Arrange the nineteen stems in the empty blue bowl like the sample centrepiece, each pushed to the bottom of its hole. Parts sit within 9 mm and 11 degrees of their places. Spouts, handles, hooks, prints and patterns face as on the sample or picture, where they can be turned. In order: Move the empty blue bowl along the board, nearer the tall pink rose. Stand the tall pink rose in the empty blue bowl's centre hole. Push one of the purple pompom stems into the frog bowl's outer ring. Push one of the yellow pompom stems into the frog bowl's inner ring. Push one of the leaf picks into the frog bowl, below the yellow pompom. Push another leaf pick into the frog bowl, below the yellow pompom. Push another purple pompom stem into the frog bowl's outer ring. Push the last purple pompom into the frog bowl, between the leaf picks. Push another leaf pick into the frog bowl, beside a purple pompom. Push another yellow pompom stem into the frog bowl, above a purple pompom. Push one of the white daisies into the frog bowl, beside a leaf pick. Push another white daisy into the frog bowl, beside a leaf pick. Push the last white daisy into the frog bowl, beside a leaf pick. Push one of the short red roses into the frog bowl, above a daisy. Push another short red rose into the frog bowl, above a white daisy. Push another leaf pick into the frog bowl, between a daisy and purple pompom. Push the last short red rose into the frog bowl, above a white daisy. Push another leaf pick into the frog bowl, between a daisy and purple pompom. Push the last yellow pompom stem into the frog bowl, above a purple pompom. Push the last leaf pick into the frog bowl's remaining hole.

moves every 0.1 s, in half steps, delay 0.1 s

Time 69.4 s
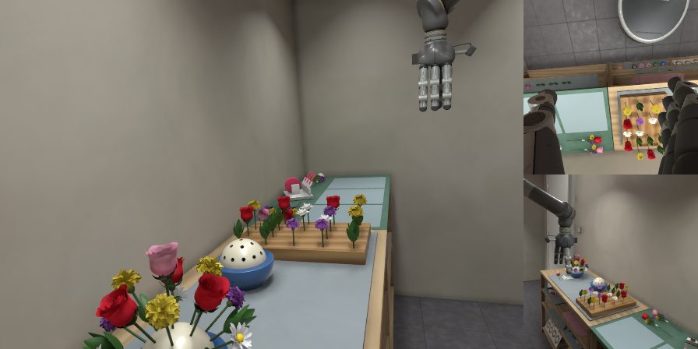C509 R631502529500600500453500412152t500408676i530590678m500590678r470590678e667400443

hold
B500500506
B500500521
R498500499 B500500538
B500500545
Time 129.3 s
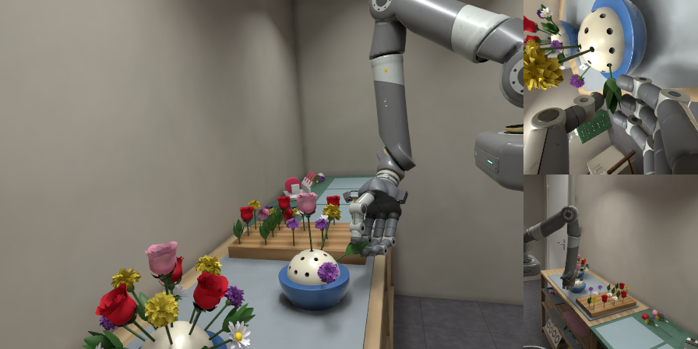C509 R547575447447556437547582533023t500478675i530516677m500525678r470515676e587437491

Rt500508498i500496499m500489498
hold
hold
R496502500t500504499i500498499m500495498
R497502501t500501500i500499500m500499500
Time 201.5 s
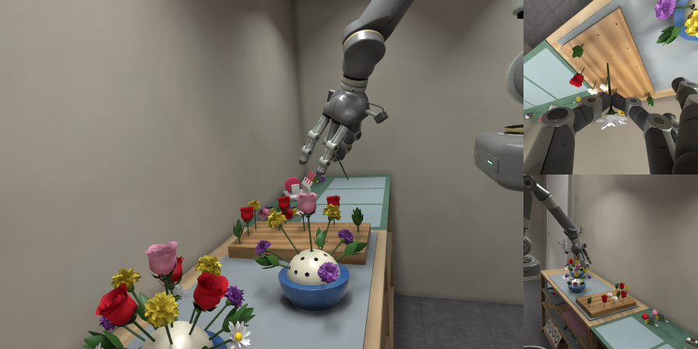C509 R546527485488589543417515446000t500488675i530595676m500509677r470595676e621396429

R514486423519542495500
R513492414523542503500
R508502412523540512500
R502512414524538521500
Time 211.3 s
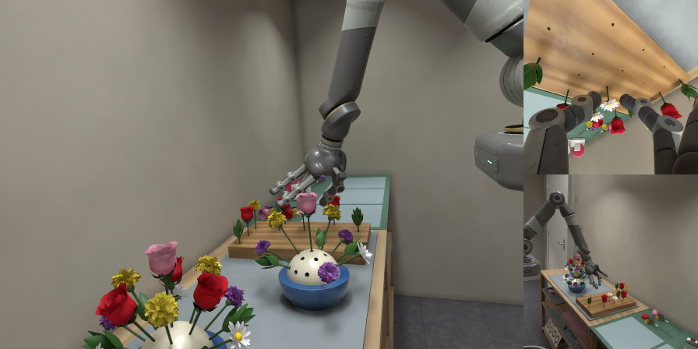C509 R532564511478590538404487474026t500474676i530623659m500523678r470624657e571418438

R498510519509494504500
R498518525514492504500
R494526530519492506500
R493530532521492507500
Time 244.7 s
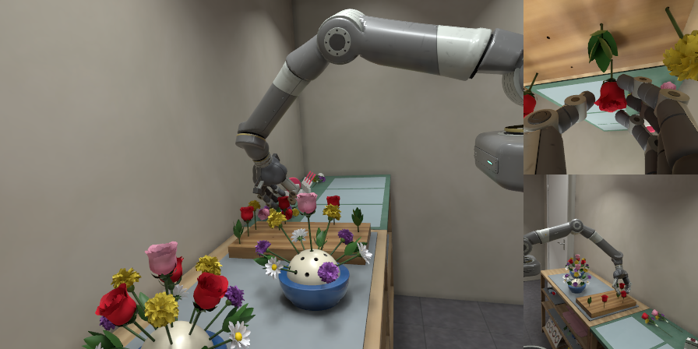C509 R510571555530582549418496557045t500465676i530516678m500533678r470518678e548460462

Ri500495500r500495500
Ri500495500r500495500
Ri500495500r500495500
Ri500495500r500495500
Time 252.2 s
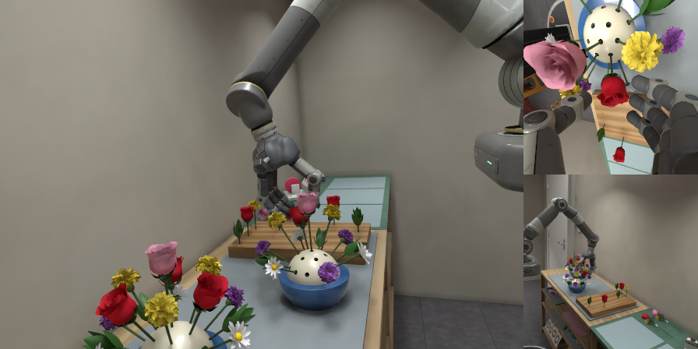C509 R515550463533594505415527546056t500459676i530539678m500539678r470539678e565423435

R542482603517502501500
R550494615522502501500
R554504617523502501500
R552510616525502502500
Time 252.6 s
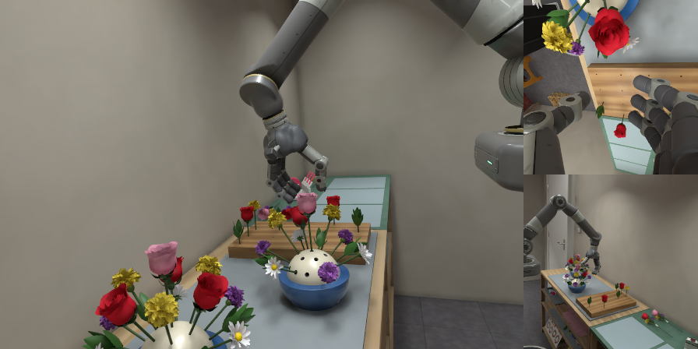C509 R525547487533593517416520551059t500458676i530540678m500540678r470540678e569420439

R554514617527504503500
R556516618527504503500
R555520615527502503500
R555524613524502504500
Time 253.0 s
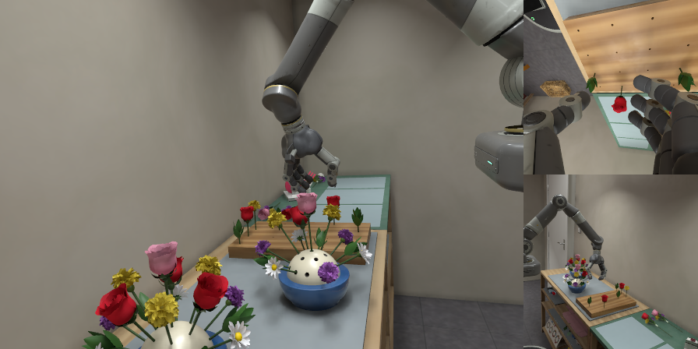C509 R535550510532589531417510556060t500458676i530540678m500540678r470540678e568421441

R553532610523502503500
R549536604521500502500
R535538574516500503500
R522534544510500502500
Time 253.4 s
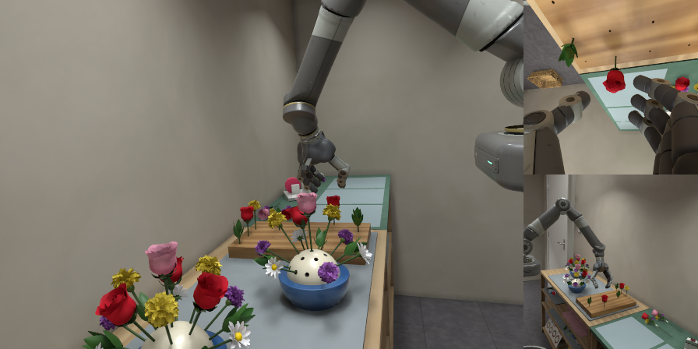C509 R548557536531583546418498558060t500457676i530540678m500540678r470540678e562429448

R509522519
hold
hold
hold
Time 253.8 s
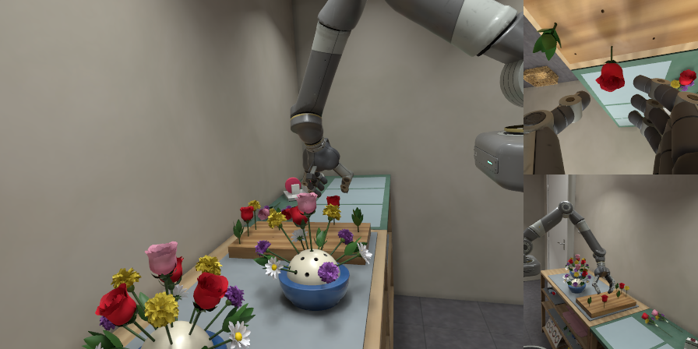C509 R550561540530582548418496558060t500457676i530540678m500540678r470540678e561431449

hold
R500514500
R500528500
R500534500
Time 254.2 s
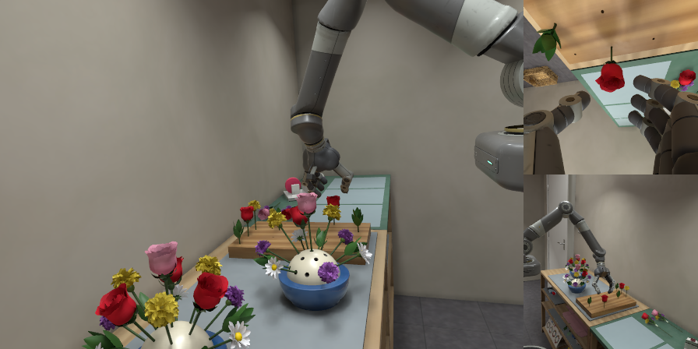C509 R550563540530582549418496558060t500457676i530540678m500540678r470540678e559433449

R500530500
R500528500t500503500i500499501m500498500r500498500
R500524500i500497501m500496500r500496500
R500514500t500505500i500495500m500495500r500495500
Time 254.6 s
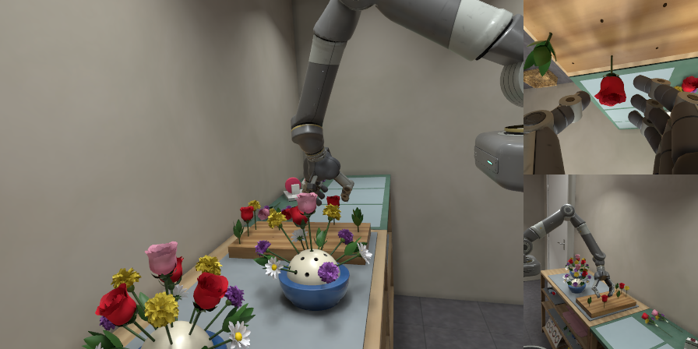C509 R550570540530582549418496558058t500458676i530540678m500540678r470540678e556437450

Rt500505500i500495500m500495500r500495500
Rt500505500i500495500m500495500r500495500
Rt500505500i500495500m500495500r500495500
Rt500505500i500495500m500495500r500495500
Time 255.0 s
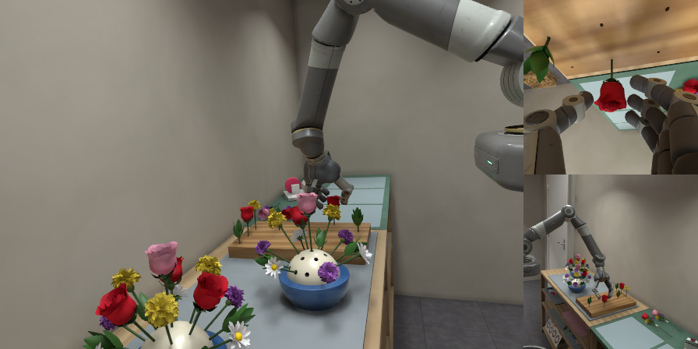C509 R550571540530582549418496558048t500463676i530535678m500535678r470534678e556438450

Rt500501500i500495500m500499500r500495500
Rt500499500i500495500r500495500
Ri500495500r500495500
Ri500495500r500495500
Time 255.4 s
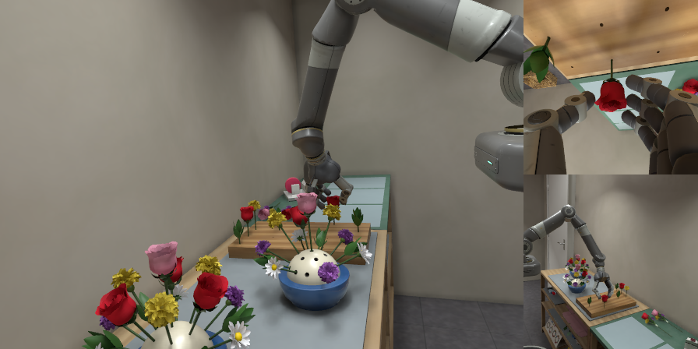C509 R550571540530582549418496558045t500464676i530528678m500533679r470528678e556438450

Ri500495500r500495500
Ri500495500r500495500
Ri500495500r500495500
Ri500495500r500495500
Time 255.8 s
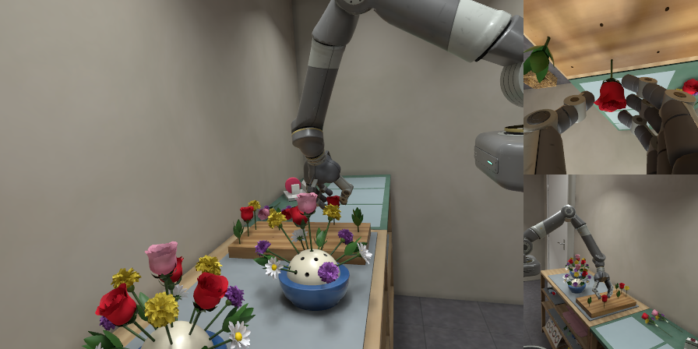C509 R550571540530582549418496558046t500464676i530522678m500533678r470522678e556438450

Ri500495500r500495500
Ri500495500r500495500
Ri500495500r500495500
Ri500495500r500495500
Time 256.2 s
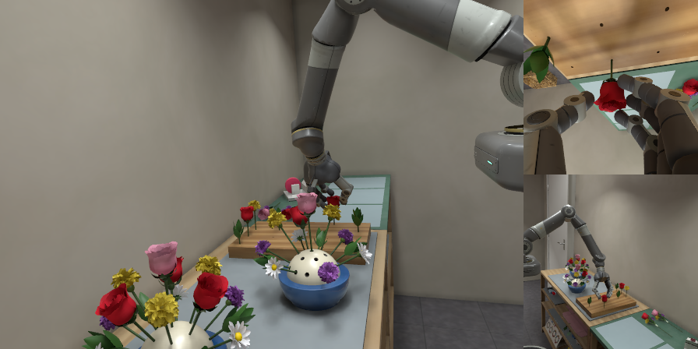C509 R550571540530582549418496558046t500464676i530516678m500533678r470516678e556438450

Ri500495500r500495500
Ri500495500r500494500
Ri500495500r500494500
Rt500502499i500499499m500498499r500499499
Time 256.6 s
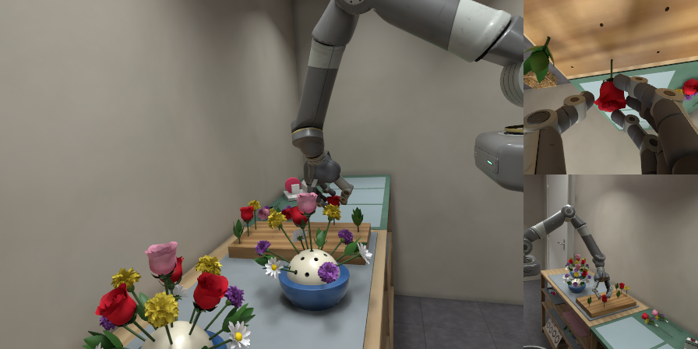C509 R550571540530582549418496558046t500464676i530511678m500533678r470510679e556438450

Rt500506499i500498499m500496499r500499499
Rt500507499m500496499r500499499
R502498501i500498499m500496499r500498499
R502484501t500506499i500498499m500495499r500497499
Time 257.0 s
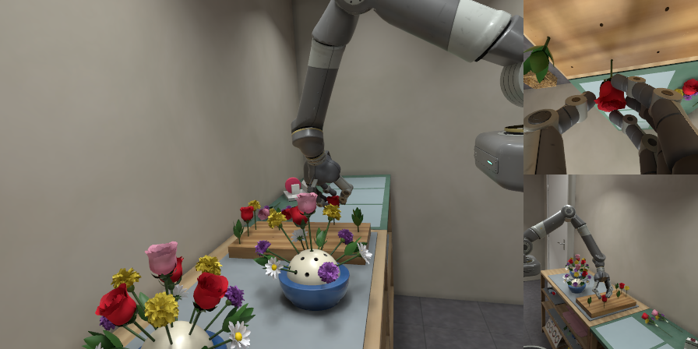C509 R550571540530582549418496558041t500467675i530509678m500532678r470509678e556437450

R500468500t500506499i500497499m500494499
R501458498r500497499
R502454496502500501500t500507498i500496499m500493499r500497499
R499450487t500507498m500492499
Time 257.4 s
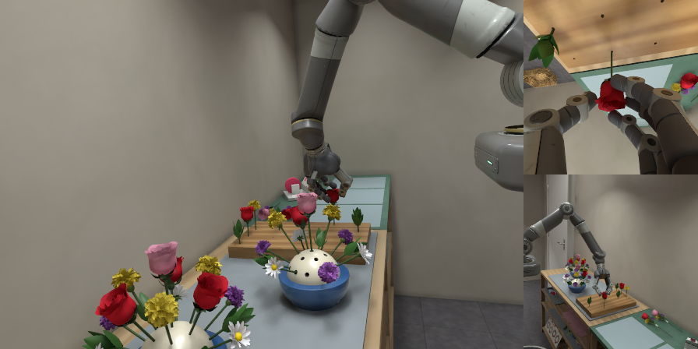C509 R550562540530582549418495557039t500468675i530507677m500531678r470507677e560432448

R500444470501500503500t500508498
R502436444502500505500
R504428421503500508500t500508498i500497499m500492498r500498499
R504424406505502509500t500509498i500496499r500497499
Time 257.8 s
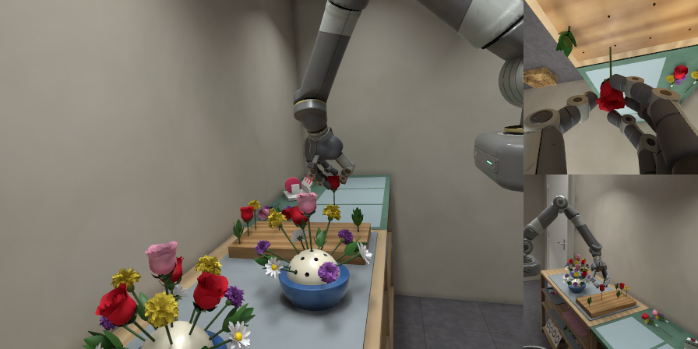C509 R550548529526582551418491557037t500469675i530507677m500530678r470506677e570419437

R504426399504502511500t500509498m500491498
R503430397504502511500t500510498r500496499
R504434395504502511500i500495498
R502438394506502511500m500491497
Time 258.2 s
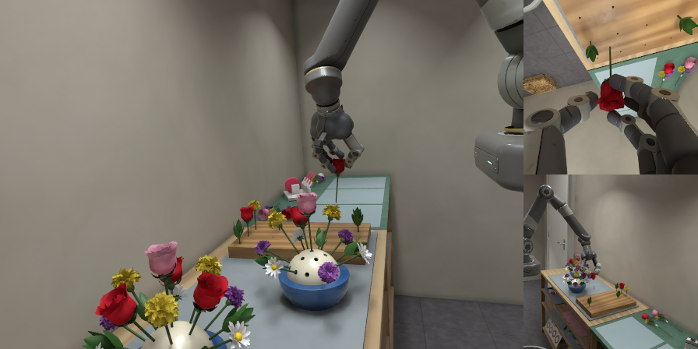C509 R551532506518583553420481557036t500470675i530506677m500530678r470506677e590405423

R501440392506502511500
R500444389506502511500
R499450386506502511500
R498456384503502512500
